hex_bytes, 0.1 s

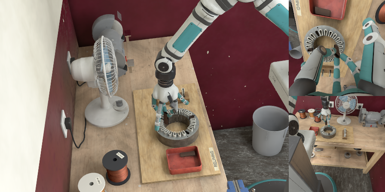R -9 1126 1159, -4 100 -5, -76 0 65, 17, tips 0 -16 147, 96 -31 141, 10 14 147, -10 13 146, -99 -32 141. Camera 1288, -6 66 75, 100 9 0

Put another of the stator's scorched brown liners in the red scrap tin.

87A6DA81A7E0849936FC38008137FC7E680981380080080080A8007F4800800800
